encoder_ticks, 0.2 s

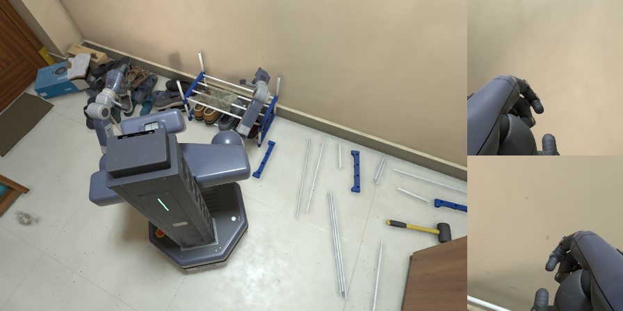R joints 15 36 26 96 17 -68 0, 596 -432 481, 60 17 -78, 71 -56 43, 14, tips 17 25 106, 18 66 107, 6 43 74, -10 40 66, -21 39 59. L joints 37 48 -24 113 55 -59 -6, 561 170 679, 74 -40 -54, -48 26 -84, 17, tips 17 -24 106, 17 -70 108, 6 -43 74, -10 -41 66, -21 -39 60. Torso joints 18. Base. Camera -450 -185 1586, 48 -4 -88, -18 -98 -5
2218,2463,2342,3145,2240,1269,2044,14,17,25,106,18,66,107,6,43,74,-10,40,66,-21,39,59,2472,2595,1774,3333,2669,1378,1975,17,17,-24,106,17,-70,108,6,-43,74,-10,-41,66,-21,-39,60,18,0,0,2048

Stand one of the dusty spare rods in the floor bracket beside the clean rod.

2234,2460,2360,3099,2173,1289,2091,11,17,27,106,18,66,107,6,43,75,-10,40,65,-21,39,59,2472,2595,1774,3333,2669,1378,1975,17,17,-24,106,17,-70,108,6,-44,73,-10,-41,66,-21,-39,60,18,0,0,2048
